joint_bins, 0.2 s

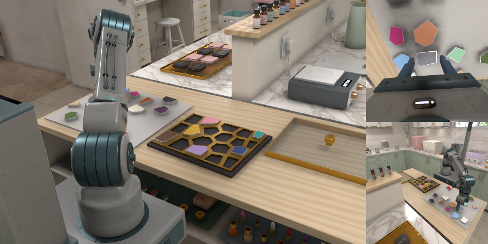R joints -33 56 25 58 -22 71 -34, 531 471 46, -1 -1 -100, -100 1 1, 67. Torso joints 478. Camera -382 -544 609, 71 52 -47, 57 -82 -5

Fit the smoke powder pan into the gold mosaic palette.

127 130 128 125 128 129 128 155 128
